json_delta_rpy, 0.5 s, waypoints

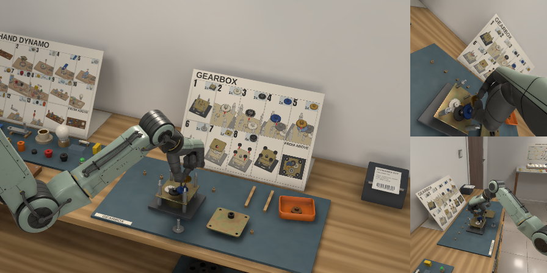R 531 -367 964, 0 -17 -98, 98 -22 3, 0, tips 22 43 129, 25 67 131, 8 54 76, -14 52 67. Camera -777 -712 1944, 83 19 -53, 25 -97 4

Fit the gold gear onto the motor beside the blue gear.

{"arm": {"position": {"x": 0.2, "y": -0.2, "z": -11.7}, "thumb": {"thumb_x": 0.7, "thumb_y": 6.1, "thumb_z": -2.8}, "index": {"index_x": 1.0, "index_y": -5.3, "index_z": -2.9}, "middle": {"middle_x": 0.0, "middle_y": -0.5, "middle_z": 0.8}, "ring": {"ring_x": 0.0, "ring_y": 0.1, "ring_z": 0.0}}}
